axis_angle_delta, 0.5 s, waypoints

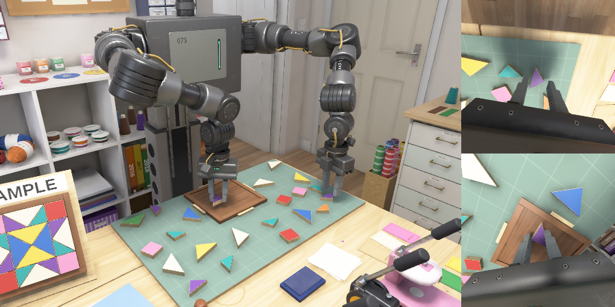R 424 -125 52, 0 0 -100, -66 -75 0, 26. L 581 190 49, 1 1 -100, 100 -8 1, 37. Base. Camera 1165 -604 604, -74 52 -42, 58 82 0

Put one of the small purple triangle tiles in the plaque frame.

right position: 0.1 -0.2 -1.2; gripper: 2.0
left position: 0.0 -0.2 -1.7; rotation: -0.42 0.40 -0.82 1.0
base: 0.0 0.0 0.0
